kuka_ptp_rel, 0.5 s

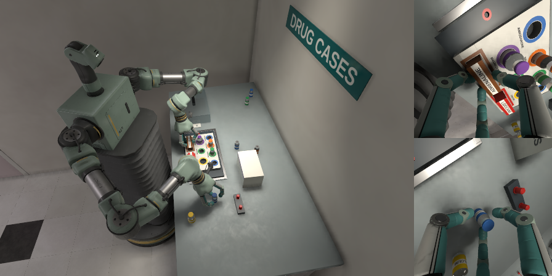R joints 77 39 -85 108 -150 96 -100, 563 -166 41, 39 4 -92, 72 -64 27, 39, tips 0 -27 146, 24 14 146, -24 14 147. L joints 75 37 -83 140 -147 113 87, 355 108 51, 16 -11 -98, 91 39 10, 31, tips 0 27 146, 17 -13 144, -17 -13 144. Torso joints 353. Base. Camera 689 -615 947, -20 64 -74, 97 25 -4

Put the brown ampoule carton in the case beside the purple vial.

R: PTP_REL {A1 -0.05, A2 -0.01, A3 -0.02, A4 -0.02, A5 -0.03, A6 -0.06, A7 0.03}
R: GRIP(24.4)
R: SET_thumb({thumb_x 0.0, thumb_y 5.7, thumb_z 0.0})
R: SET_index({index_x -3.8, index_y -2.4, index_z 0.0})
R: SET_middle({middle_x 5.0, middle_y -3.6, middle_z 0.1})
L: PTP_REL {A1 0.70, A2 0.02, A3 0.63, A4 0.19, A5 0.94, A6 0.45, A7 -0.09}
L: GRIP(41.2)
L: SET_thumb({thumb_x 0.0, thumb_y 7.4, thumb_z 1.3})
L: SET_index({index_x 6.6, index_y -4.7, index_z 1.2})
L: SET_middle({middle_x -5.9, middle_y -4.4, middle_z 0.7})
